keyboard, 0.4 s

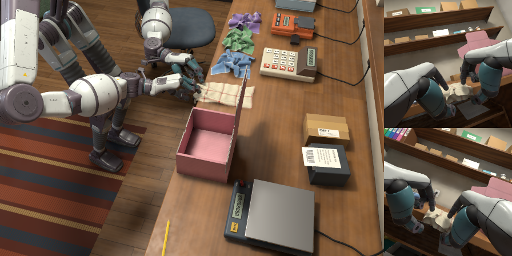R 0 984 1055, 73 68 8, 68 -71 -17, 29, tips 21 24 153, 22 92 155, 9 54 93. L 15 986 1127, 53 63 -57, -68 72 17, 29, tips 21 -24 154, 22 -92 155, 9 -54 93. Base. Camera 1743, 0 75 66, 100 0 0

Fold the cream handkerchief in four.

R> d9 f6 s2 L> d8 f5 s2
